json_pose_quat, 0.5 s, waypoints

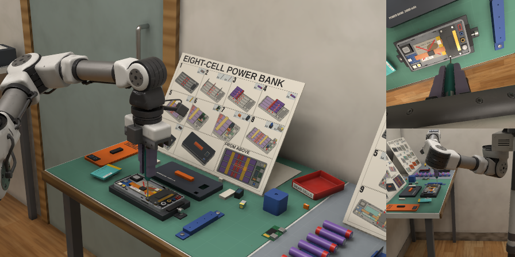R 590 -27 955, 0 0 -100, 17 -99 0, 14. Base. Camera 132 -912 1466, 51 77 -38, 84 -53 3
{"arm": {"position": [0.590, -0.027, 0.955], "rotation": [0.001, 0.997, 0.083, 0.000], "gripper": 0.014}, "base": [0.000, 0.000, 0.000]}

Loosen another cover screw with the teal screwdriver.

{"arm": {"position": [0.590, -0.027, 0.949], "rotation": [0.001, 0.959, 0.282, 0.000], "gripper": 0.000}, "base": [-0.001, 0.000, 0.000]}
